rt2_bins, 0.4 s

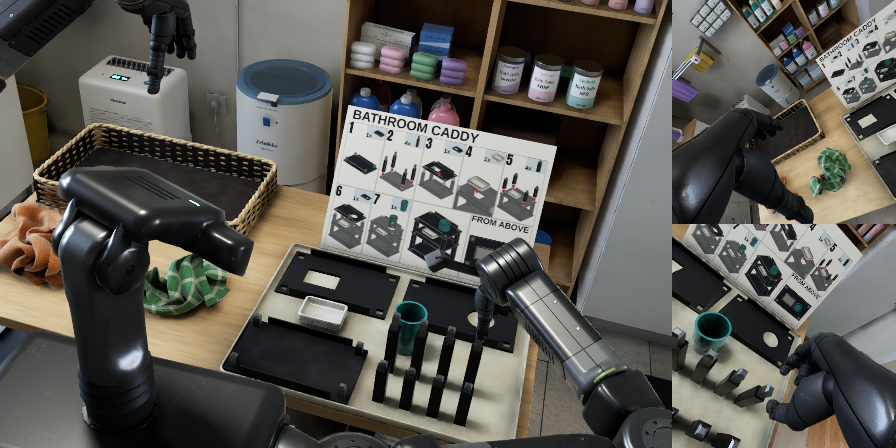R 504 -348 163, 0 0 -100, 100 -6 0, 21, tips 15 22 124, 15 72 125, 6 44 74, -10 40 66, -21 39 60. L 491 151 523, 0 0 -100, -100 0 0, 96, tips 15 12 123, 21 -106 124, 4 -106 125, -13 -107 122, -28 -104 102. Base. Camera -421 -273 996, 79 15 -59, 23 -97 6

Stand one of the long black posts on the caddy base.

0 129 128 126 128 128 128 199 128 128 128 128 128 128 128 128 128 128 128 128 128 128 128 128 128 128 128 128 128 0 128 128 128 128 128 128 128 128 128 128 128 128 128 128 128 128 128 128
